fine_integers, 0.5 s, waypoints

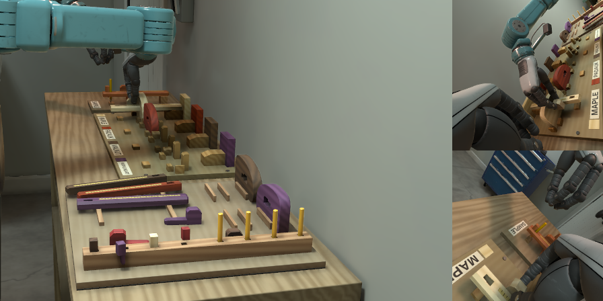R 589 33 66, 0 1 -100, 39 92 1, 4, tips 16 33 124, 16 59 125, 6 45 64. L 598 180 144, 7 -25 -96, -25 93 -26, 5, tips 15 -37 124, 21 -56 125, 4 -57 125. Base. Camera -463 -1272 424, 71 65 -28, 69 -73 4
58891,3339,6622,-6313,-30768,-180,430,1621,3285,12428,1582,5932,12549,642,4499,6423,59783,18015,14410,-3976,30519,-4094,497,1498,-3673,12423,2095,-5622,12497,418,-5717,12537,0,0,0

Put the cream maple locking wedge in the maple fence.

58925,3320,6612,-6318,-30769,-181,1003,1656,2931,12448,1589,6220,12567,639,4497,6407,59786,18019,14422,-3975,30518,-4093,519,1511,-3648,12419,2094,-5643,12504,422,-5723,12471,5,11,-1
